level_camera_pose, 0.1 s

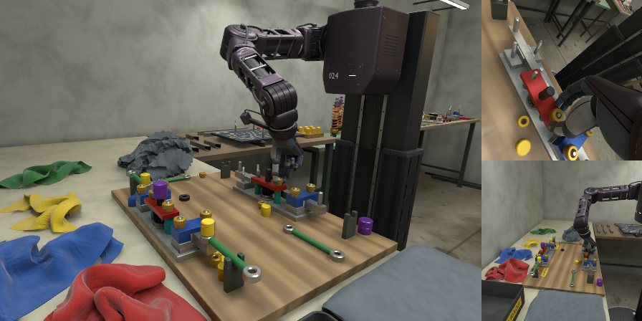R 100 223 704, -11 98 -18, 49 21 84, 26, tips 12 20 105, 20 58 105, 6 58 106, -8 33 55, -18 33 50. Base. Camera 319, 1 25 97, 100 -3 0
R525556426489598482549521584026t500500500i500500500m500500500r500500500l500500500 B500500500

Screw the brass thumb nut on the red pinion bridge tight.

R525556426495598480524521595026l501499500
